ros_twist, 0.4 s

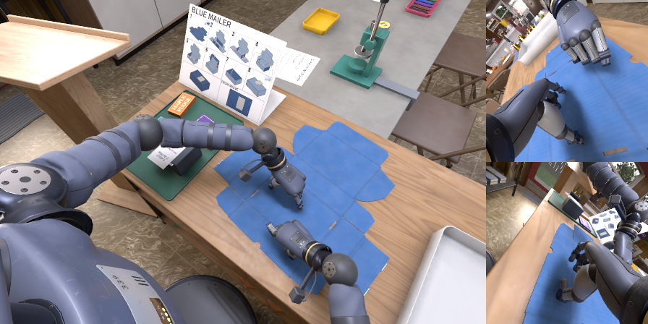R 412 -29 10, 1 26 -97, 5 96 26, 25, tips 17 19 106, 16 75 107, 6 44 74, -10 40 66, -22 39 60. L 528 48 14, 1 -2 -100, -12 99 -2, 68, tips 15 12 123, 15 -100 125, 6 -44 74, -10 -40 66, -22 -39 60. Base. Camera 213 -135 794, 34 41 -85, 73 -68 -4

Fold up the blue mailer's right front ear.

right_twist: {linear: {x: -0.001, y: -0.030, z: 0.038}, angular: {x: -0.02, y: 0.00, z: 0.00}}
right_gripper: {position: 0.025}
right_thumb: {thumb_x: 0.000, thumb_y: 0.000, thumb_z: 0.000}
right_index: {index_x: 0.000, index_y: 0.000, index_z: 0.000}
right_middle: {middle_x: 0.000, middle_y: 0.000, middle_z: 0.000}
right_ring: {ring_x: 0.000, ring_y: 0.000, ring_z: 0.000}
right_little: {little_x: 0.000, little_y: 0.000, little_z: 0.000}
left_twist: {linear: {x: 0.000, y: 0.000, z: 0.000}, angular: {x: 0.00, y: 0.00, z: 0.00}}
left_gripper: {position: 0.053}
left_thumb: {thumb_x: 0.000, thumb_y: 0.000, thumb_z: 0.000}
left_index: {index_x: -0.003, index_y: 0.001, index_z: 0.000}
left_middle: {middle_x: 0.000, middle_y: 0.000, middle_z: 0.000}
left_ring: {ring_x: 0.000, ring_y: 0.000, ring_z: 0.000}
left_little: {little_x: 0.000, little_y: 0.000, little_z: 0.000}
cmd_vel: {linear: {x: 0.000, y: 0.000}, angular: {z: 0.000}}
